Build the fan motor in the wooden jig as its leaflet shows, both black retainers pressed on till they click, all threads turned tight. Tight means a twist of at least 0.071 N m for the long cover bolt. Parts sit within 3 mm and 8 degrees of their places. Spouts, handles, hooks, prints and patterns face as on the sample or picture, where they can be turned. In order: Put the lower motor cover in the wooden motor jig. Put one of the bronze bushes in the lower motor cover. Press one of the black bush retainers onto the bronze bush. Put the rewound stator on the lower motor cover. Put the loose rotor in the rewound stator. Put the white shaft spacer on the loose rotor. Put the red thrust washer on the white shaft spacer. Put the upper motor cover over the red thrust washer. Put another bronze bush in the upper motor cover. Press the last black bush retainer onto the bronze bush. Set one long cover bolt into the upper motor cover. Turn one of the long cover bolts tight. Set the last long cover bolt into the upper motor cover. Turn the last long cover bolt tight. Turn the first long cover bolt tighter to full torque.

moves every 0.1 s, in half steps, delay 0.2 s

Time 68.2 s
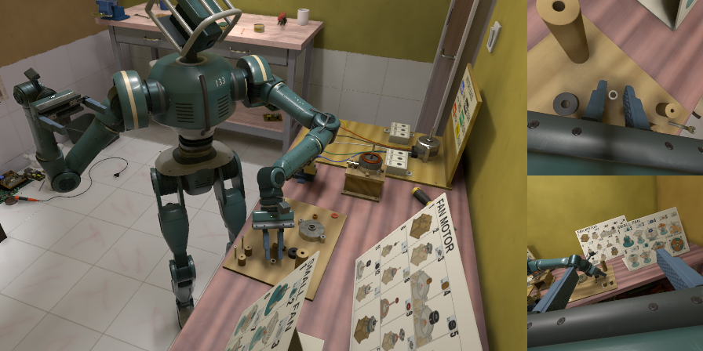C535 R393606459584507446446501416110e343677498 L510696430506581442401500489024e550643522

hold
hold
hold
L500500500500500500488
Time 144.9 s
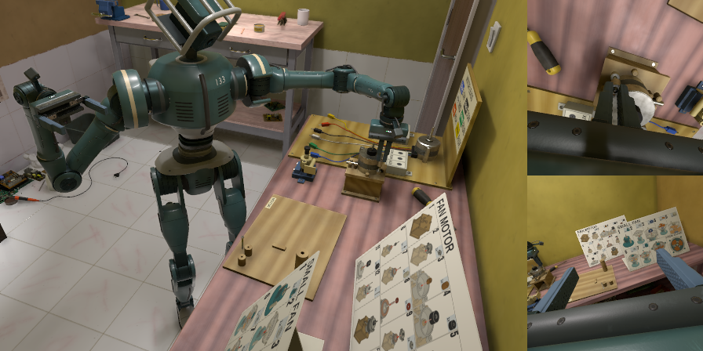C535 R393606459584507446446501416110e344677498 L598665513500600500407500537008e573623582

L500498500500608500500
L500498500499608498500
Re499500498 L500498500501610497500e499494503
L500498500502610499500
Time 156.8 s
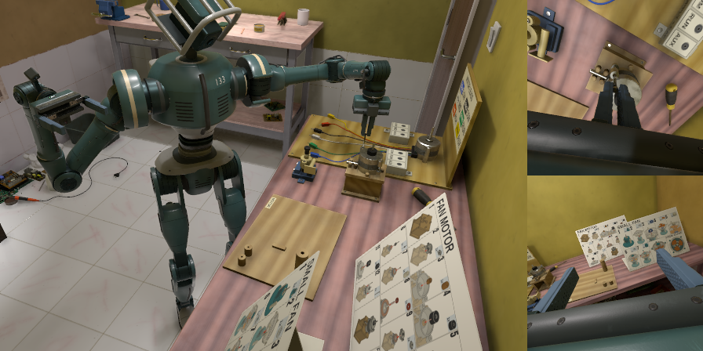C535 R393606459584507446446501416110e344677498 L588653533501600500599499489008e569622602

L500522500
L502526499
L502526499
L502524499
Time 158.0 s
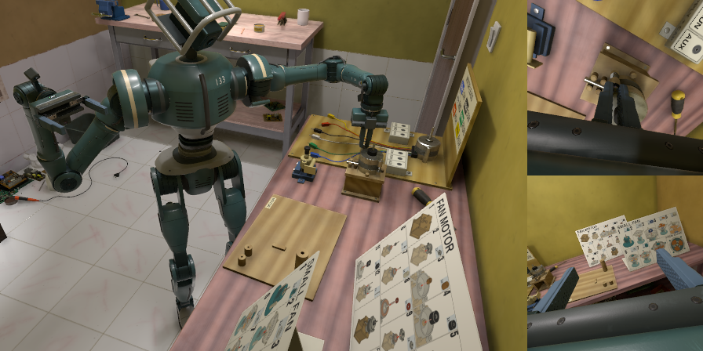C535 R393606459584507446446501416110e344677498 L588664533502600500599499489008e568622604

hold
L500502500500506500500
L500502500500544500500
L500502500502586499500
L500502500502606499500
L500502500502610499500
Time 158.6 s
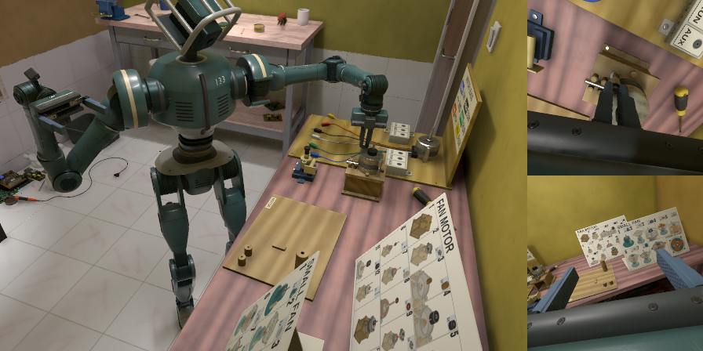C535 R393606459584507446446501416110e344677498 L588664533501600500597499476008e568622604

L500502500502608499500
L500502500502606499500
L500502500502608499500
L500502500502608499500
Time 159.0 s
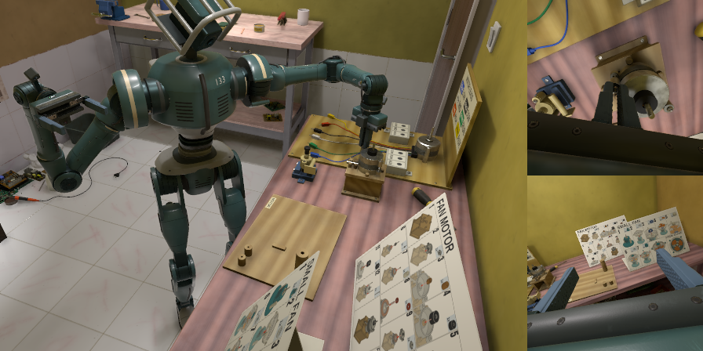C535 R393606459584507446446501416110e344677498 L588664533502600500549499413008e568622604

L500502500502606499500
L500502500502608499500
L500502500503608501500
L500502500503606501500
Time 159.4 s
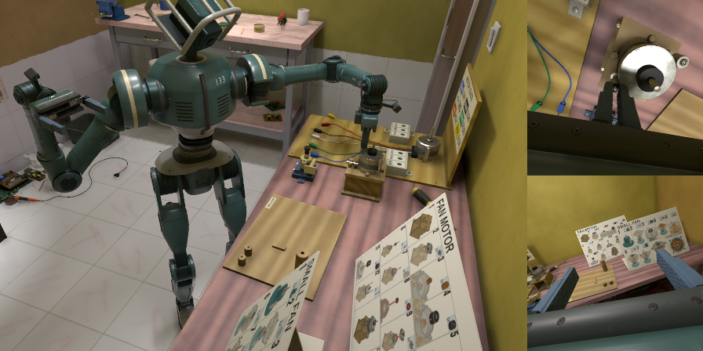C535 R393606459584507446446501416110e344677498 L588664533502600500470501405008e568622605

L500502500502608499500
L500502500500608500500
L500500500500606500500
L500500500502608499500
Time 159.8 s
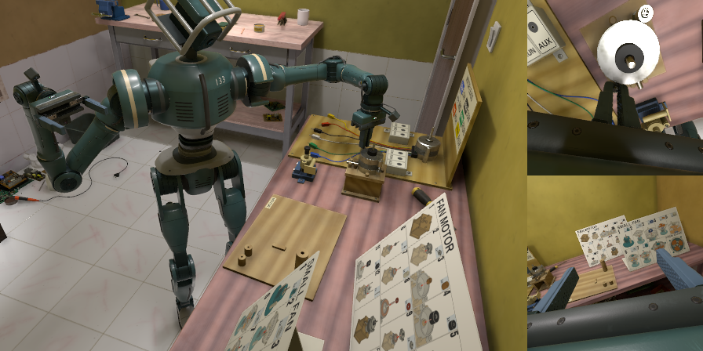C535 R393606459584507446446501416110e344677498 L588664533502600500409502458008e568622604

L500500500502608499500
L500500500502608499500
L500500500502606499500
L500500500502606499500
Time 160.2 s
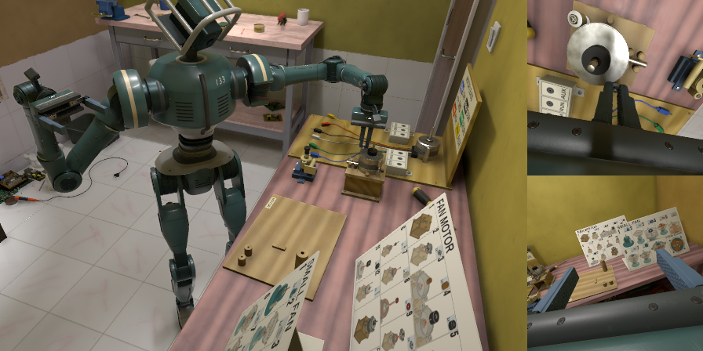C535 R393606459584507446446501416110e344677498 L588664533501600500407501537008e568622604

L500500500502608499500
L500500500502608499500
L500500500502606499500
L500500500502608499500
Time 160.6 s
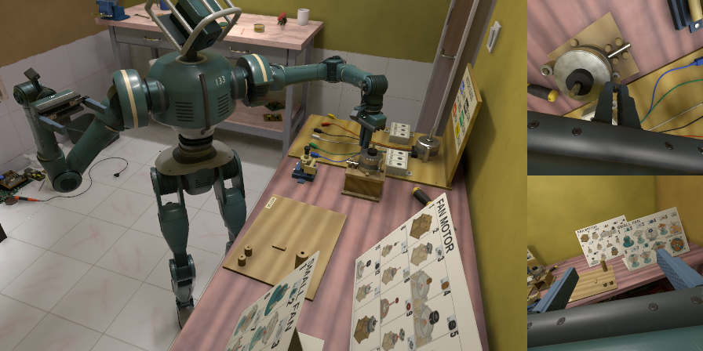C535 R393606459584507446446501416110e344677498 L588664533502600500464500593008e568622604

L500500500502608499500
L500500500503606501500
L500500500503608501500
L500500500502600499500
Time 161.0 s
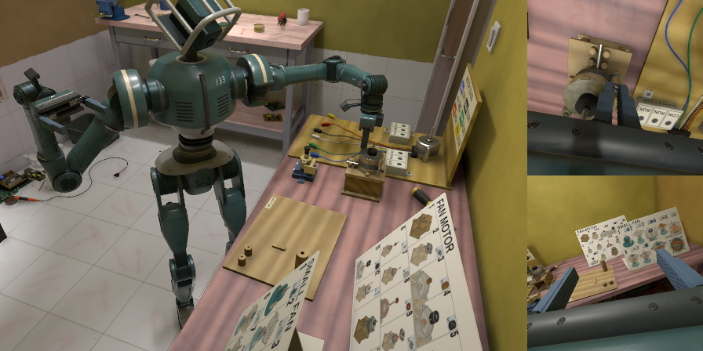C535 R393606459584507446446501416110e344677498 L588665533502600500543499590008e568622605

L500500500500562500500
L500500500500520500500
hold
hold
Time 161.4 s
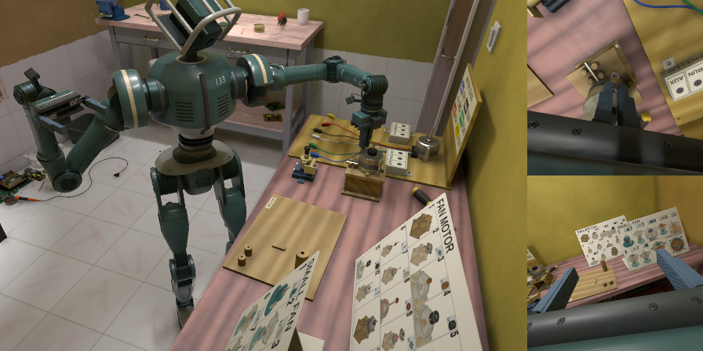C535 R393606459584507446446501416110e344677498 L588665533501600500590499543008e568622604

L500500500500454500506
L500500500500408500500
L500500500498392501500
L500500500498390501500
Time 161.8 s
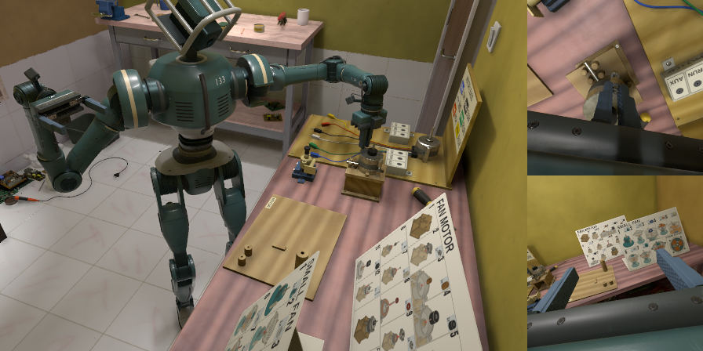C535 R393606459584507446446501416110e344677498 L588665533501600500584499554013e568622604

L500500500498390501500
L500500500498390501500
L500500500498392501500
L500500500498392501500
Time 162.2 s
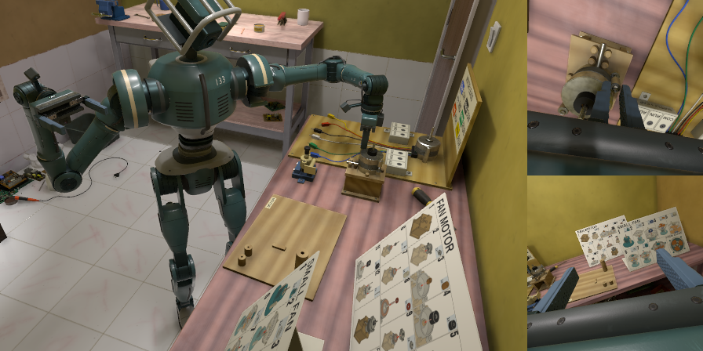C535 R393606459584507446446501416110e344677498 L588665533501600500517500599014e568622604

L500500500498392501500
L500500500500390500500
L500500500500390500500
L500500500498390501500
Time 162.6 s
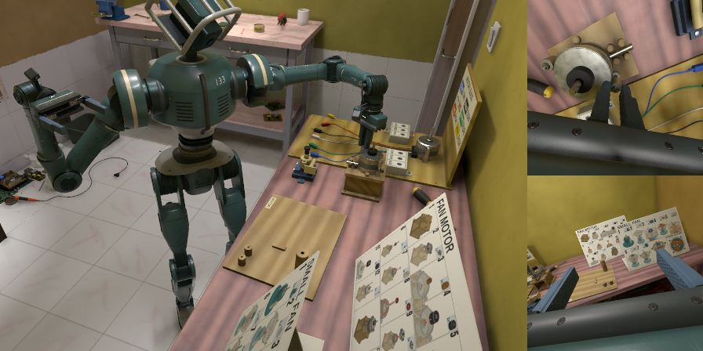C535 R393606459584507446446501416110e344677498 L588664533501600500439501579014e568622604

L500500500498392501500
L500500500498392501500
L500500500498392501500
L500500500498390501500
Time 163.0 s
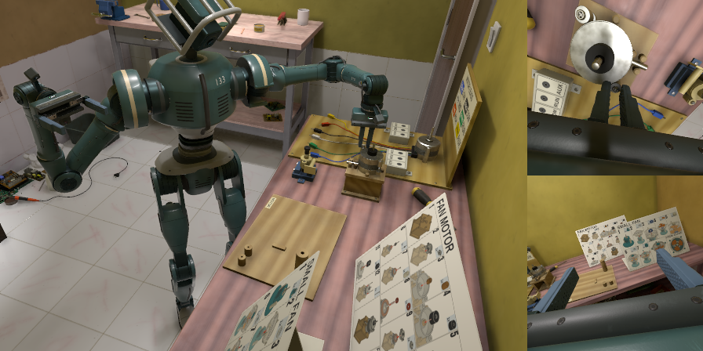C535 R393606459584507446446501416110e344677498 L588664533501600500400501508014e568622604

L500500500498392501500
L500500500500390500500
L500500500500390500500
L499500498498392501500
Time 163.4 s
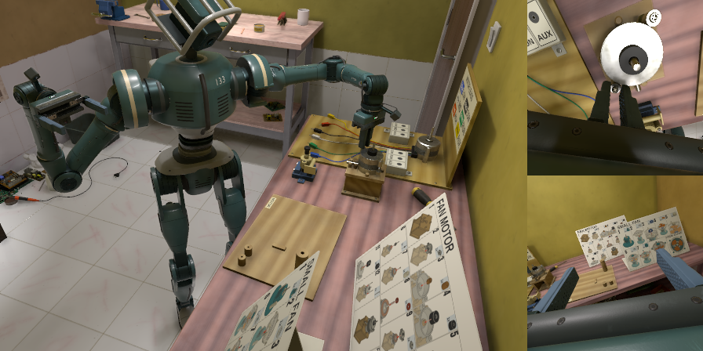C535 R393606459584507446446501416110e344677498 L588664533501600500435501424014e568622604

L500500500498392501500
L500500500498392501500
L500500500498390501500
L500500500498390501500
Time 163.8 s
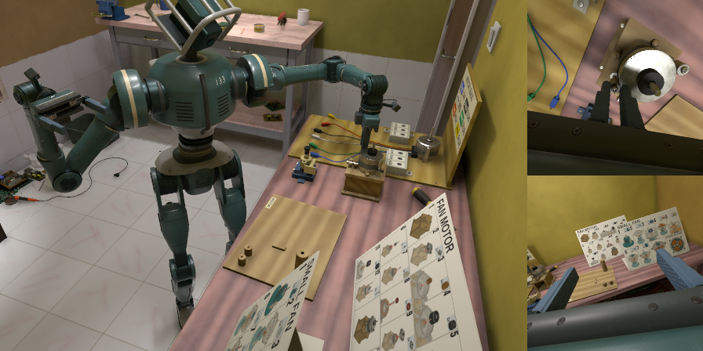C535 R393606459584507446446501416110e344677498 L588665533501600500512500401014e568622604

L500500500500392500500
L500500500500390500500
L500500500498392501500
L500500500498400501500
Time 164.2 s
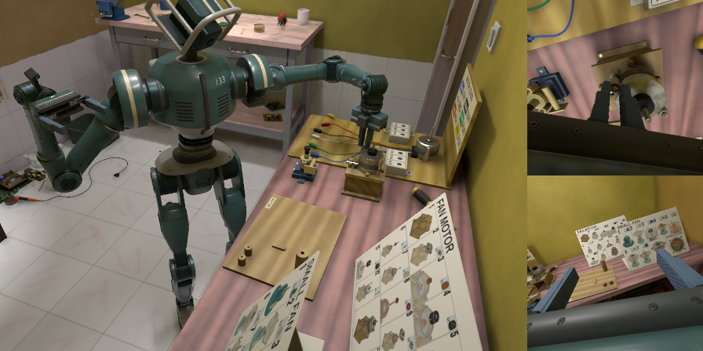C535 R393606459584507446446501416110e344677498 L588664533502600500575499434014e568622604

L500500500498438501500
L500500500500478500500
L500500500500496500500
hold
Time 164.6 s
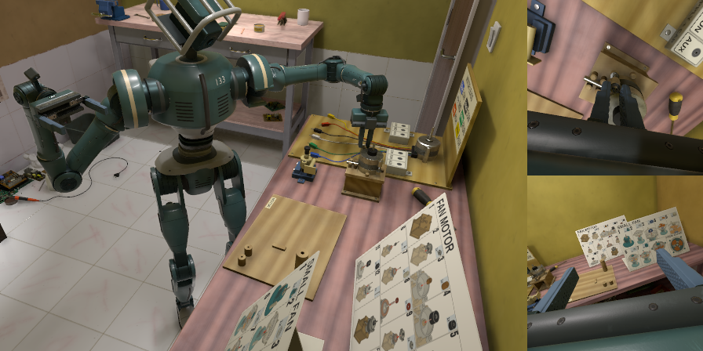C535 R393606459584507446446501416110e344677498 L588664533502600500600498496014e568622604

L500500500500508500494
L500500500500546500500
L500500500502588499500
L500500500502606499500
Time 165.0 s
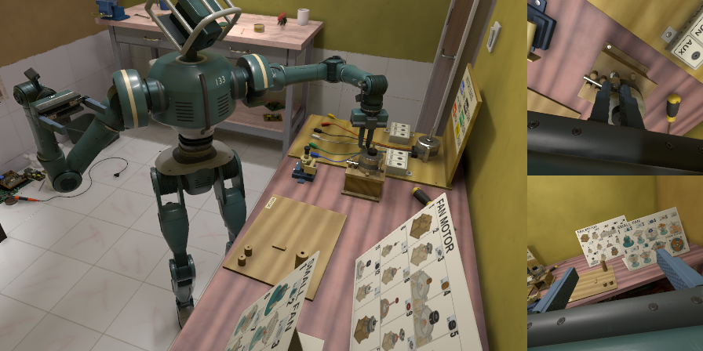C535 R393606459584507446446501416110e344677498 L588664533502600500600498490009e568622604

L500500500502610499500
L500500500502608499500
L500500500502610499500
L500500500502610499500
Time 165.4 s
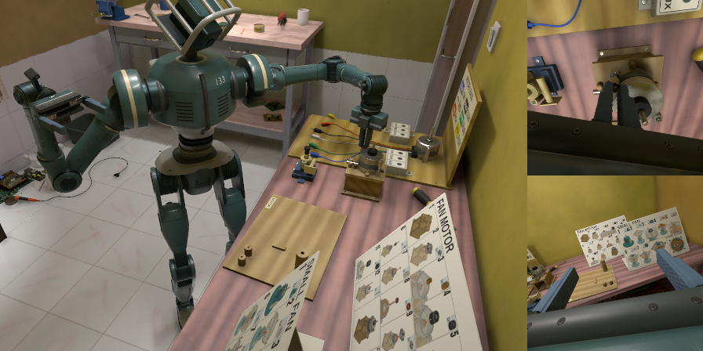C535 R393606459584507446446501416110e344677498 L588664533502600500563499423008e568622604

L500500500502610499500
L500500500502608499500
L500500500502610499500
L500500500502610499500
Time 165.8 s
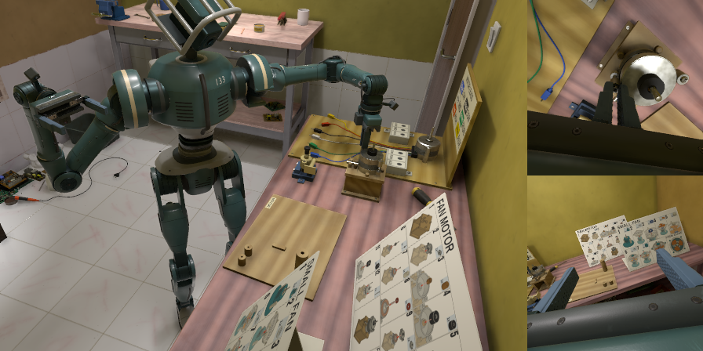C535 R393606459584507446446501416110e344677498 L588665533502600500485500401008e568622604

L500500500500610500500
L500500500500610500500
L500500500502610499500
L500500500502608499500
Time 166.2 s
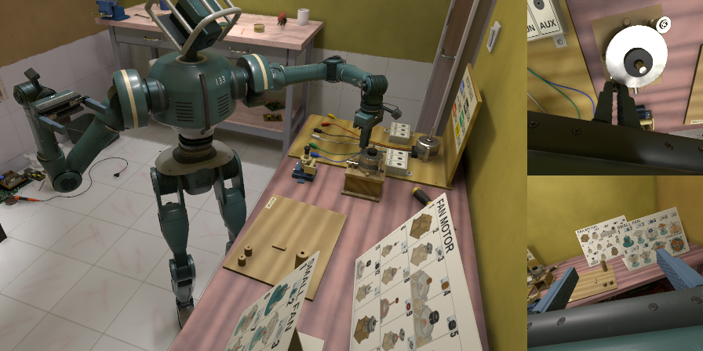C535 R393606459584507446446501416110e344677498 L588665533501600500423501436008e568622605

L500500500502610499500
L500500500502608499500
L500500500502608499500
L500500500502610499500
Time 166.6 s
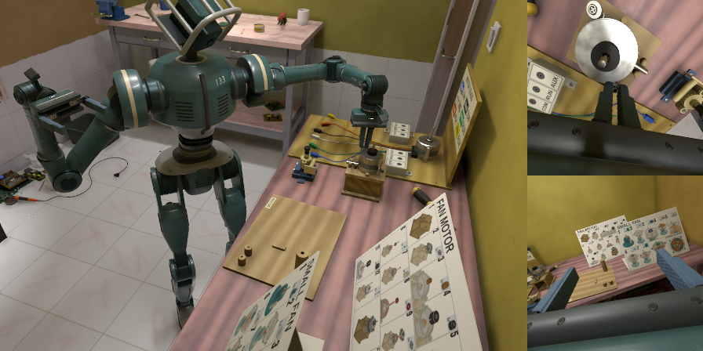C535 R393606459584507446446501416110e344677498 L588665533501600500401501514008e568622605

L500500500502608499500
L500500500502610499500
L500500500502610499500
L500500500502610499500
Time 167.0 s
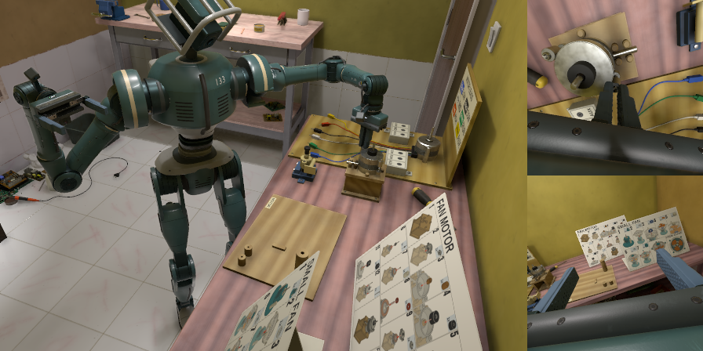C535 R393606459584507446446501416110e344677498 L588665533502600500443501582008e568622604

L500500500502610499500
L500500500502610499500
L500500500503608501500
L500500500503610501500
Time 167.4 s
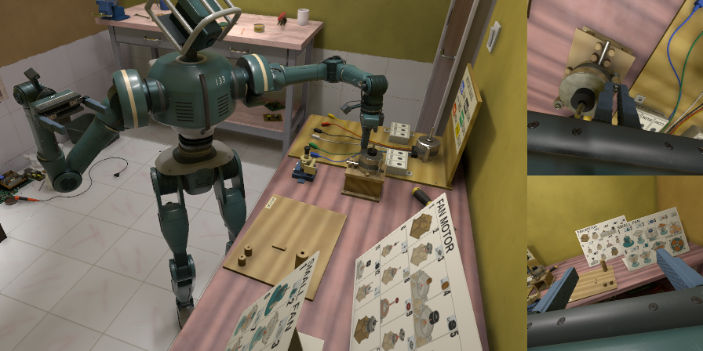C535 R393606459584507446446501416110e344677498 L588665533502600500534499594008e568622604

L500500500502602499500
L500500500500564500500
hold
hold
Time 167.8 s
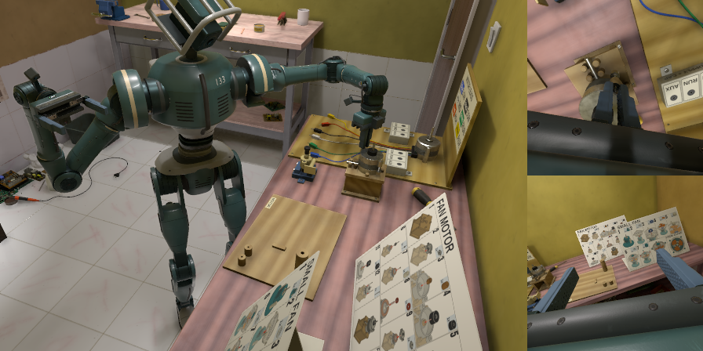C535 R393606459584507446446501416110e344677498 L588665533502600500587498549008e568622604

hold
L500500500500454500506
L500500500500408500500
L500500500500394500500
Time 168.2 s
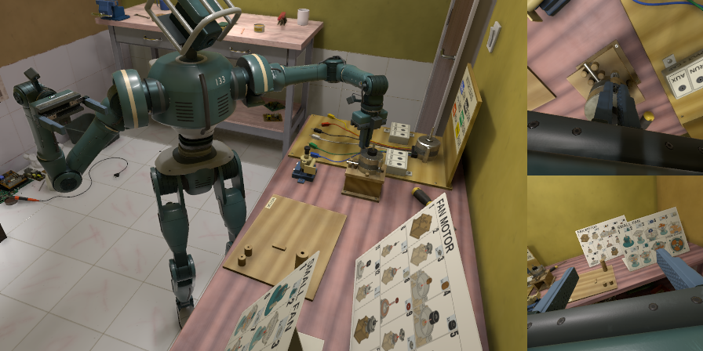C535 R393606459584507446446501416110e344677498 L588665533501600500591499541008e568622604

L500500500498390501500
L500500500498390501500
L500500500498390501500
L500500500498390501500
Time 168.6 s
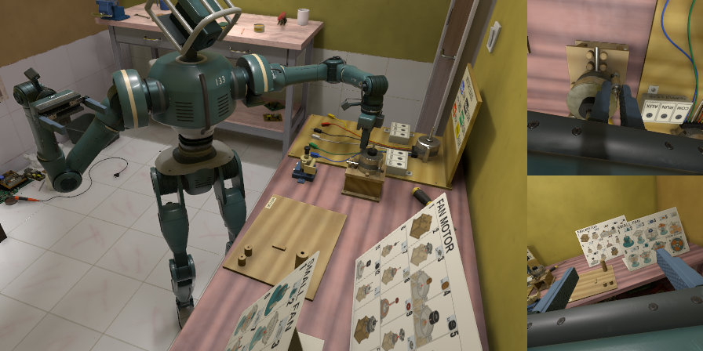C535 R393606459584507446446501416110e344677498 L588665533501600501538499592014e568623604

L500500500498390501500
L500500500498390501500
L500500500498390501500
L500500500500390500500
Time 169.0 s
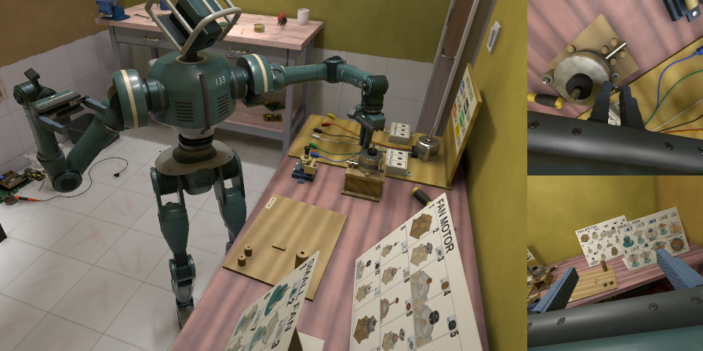C535 R393606459584507446446501416110e344677498 L588665533501600500457500590014e568622604

L500500500500390500500
L500500500498392501500
L500500500498390501500
L500500500498390501500
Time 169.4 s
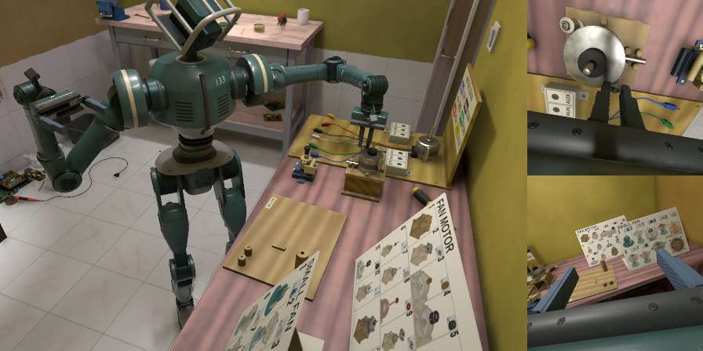C535 R393606459584507446446501416110e344677498 L588665533501600500402501519014e568622604

L500500500498390501500
L500500500498390501500
L500500500500390500500
L500500500500390500500
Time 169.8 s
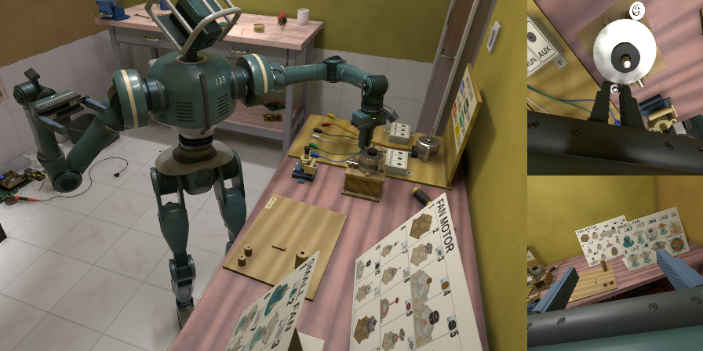C535 R393606459584507446446501416110e344677498 L588665533501600500420501440014e568622605

L500502500498392501500
L500500500498390501500
L498500501498392501500
L500500500498390501500
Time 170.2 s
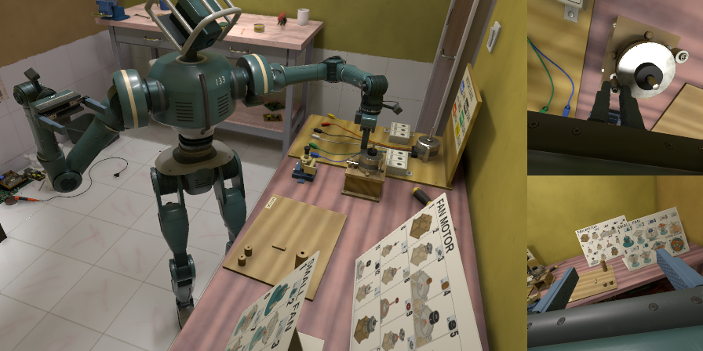C535 R393606459584507446446501416110e344677498 L588665533502600500481500402014e568622605

L500500500498392501500
L500500500498392501500
L500500500498390501500
L500500500499390503500
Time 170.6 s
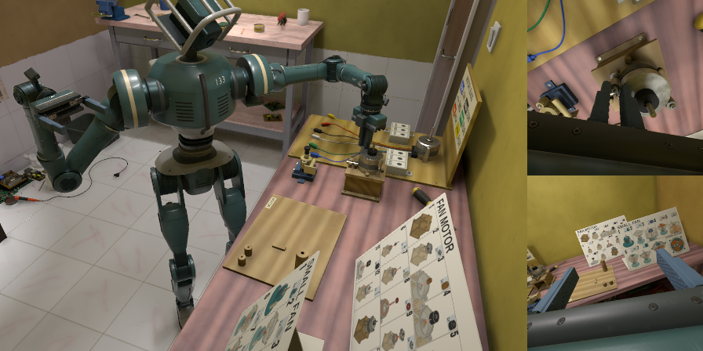C535 R393606459584507446446501416110e344677498 L588665533502600500560499420014e568622605

L500502500499398503500
L500502500500436500500
hold
hold
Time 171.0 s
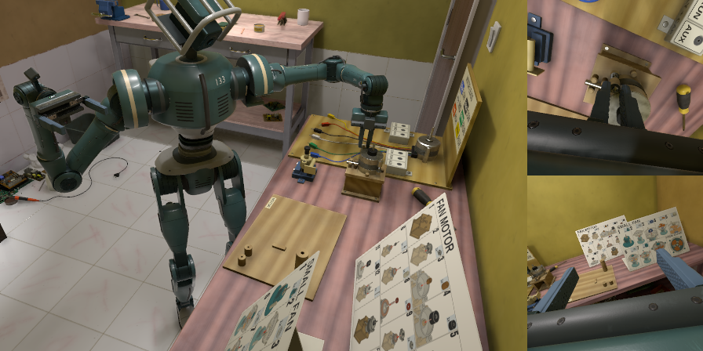C535 R393606459584507446446501416110e344677498 L588665533501600500599499489014e568622605

L500500500500500500500
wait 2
L500500500500546500494
L500500500502594499500
L500500500502608499500
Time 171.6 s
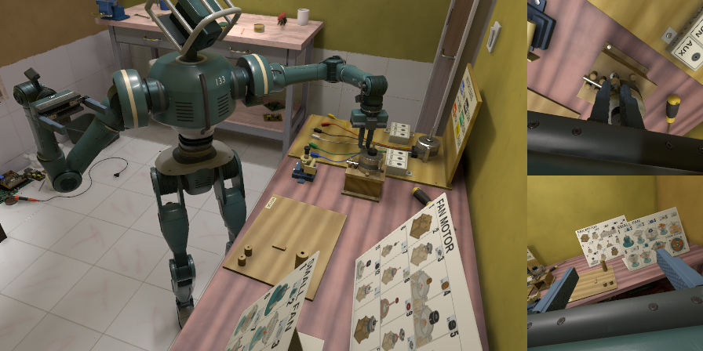C535 R393606459584507446446501416110e344677498 L588665533502600500600498498014e568622604

L500500500502608499500
L500498500502610499500
L500498500502608499500
L500498500502608499500
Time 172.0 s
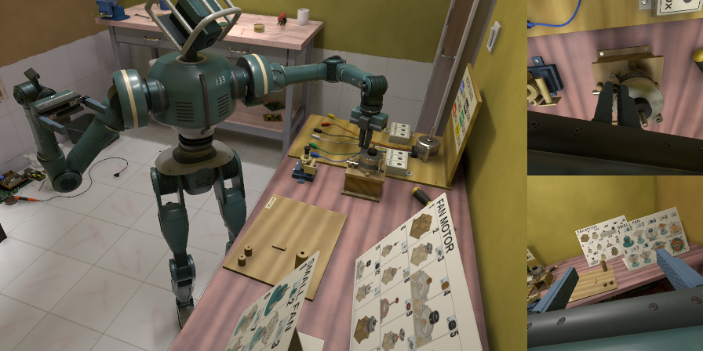C535 R393606459584507446446501416110e344677498 L588665533502600500571499429008e568622605

L500498500502610499500
L500498500502610499500
L500498500500610500500
L500500500500610500500
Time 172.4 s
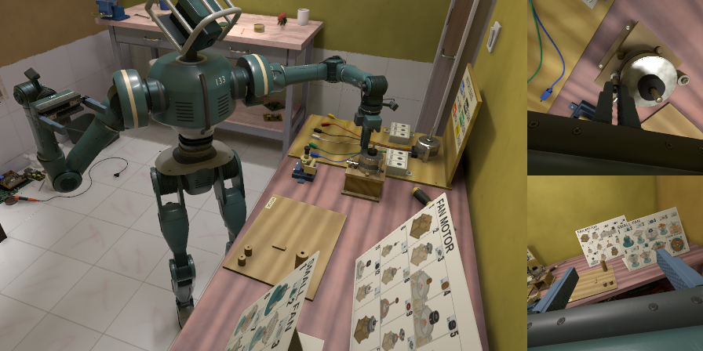C535 R393606459584507446446501416110e344677498 L588665533502600500485500401008e568622604

L500498500502608499500
L500498500502608499500
L500498500502608499500
L500498500501608497500
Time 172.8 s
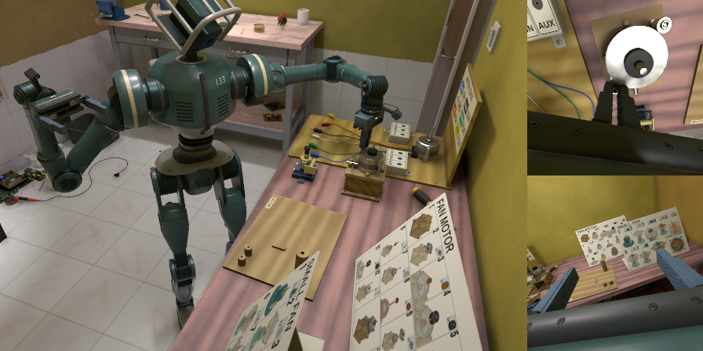C535 R393606459584507446446501416110e344677498 L588665533501600500423501436008e568622604

L498498501500610500500
L498498501502610499500
L500498500502610499500
L500498500502610499500
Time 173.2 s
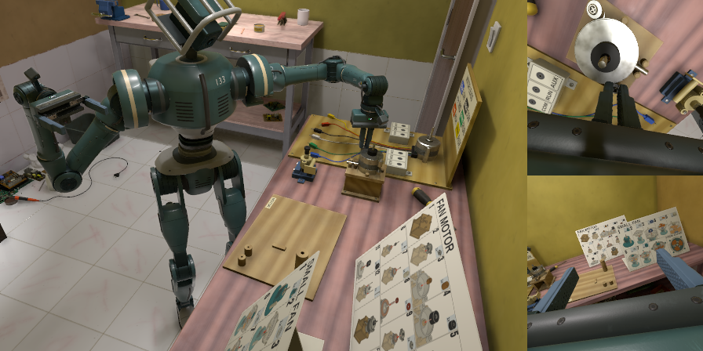C535 R393606459584507446446501416110e344677498 L588665533501600500401501514008e568622605

L500498500502610499500
L500498500502608499500
L500498500500608500500
L500498500500610500500
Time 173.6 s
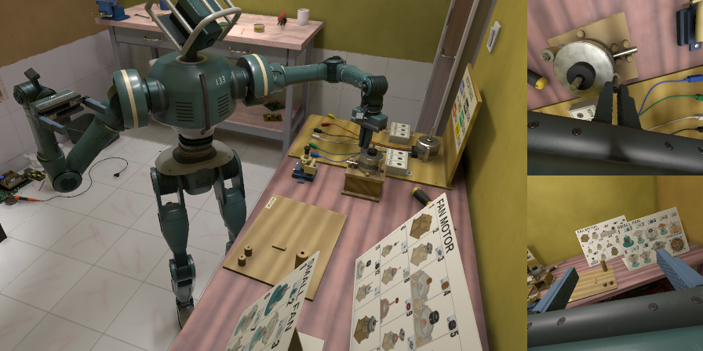C535 R393606459584507446446501416110e344677498 L588665533502600500453500588008e568622604

L500498500502608499500
L500498500502610499500
L498498501502610499500
L498498501502608499500
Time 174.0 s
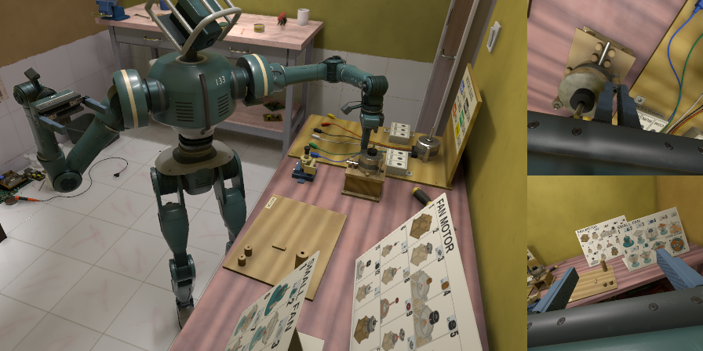C535 R393606459584507446446501416110e344677498 L588665533501600500523500597008e568622604

L500498500502602499500
L500498500502562499500
L500498500500522500500
hold
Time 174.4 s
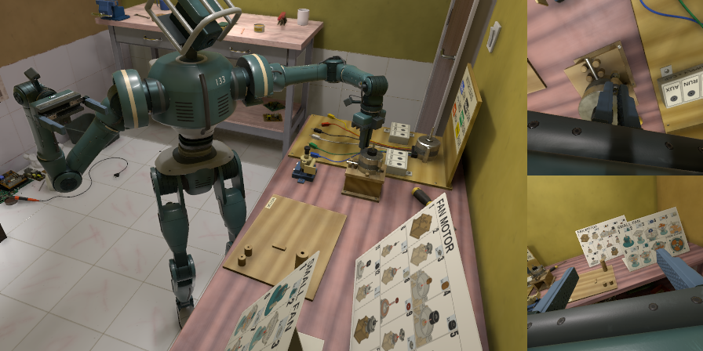C535 R393606459584507446446501416110e344677498 L588665533501600500587499550008e568622604

hold
hold
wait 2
L499498503
hold
